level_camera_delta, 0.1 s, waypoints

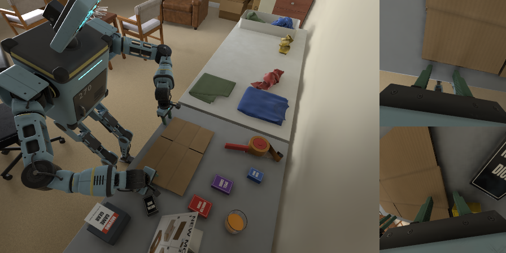R -153 880 364, 19 92 36, -39 40 -83, 49. L -115 892 770, 7 100 -4, -45 0 -89, 51. Base. Camera 905, 2 78 63, 100 -3 0

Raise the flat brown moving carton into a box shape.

R501501501502499499501 L501498499500500500500 B500500500
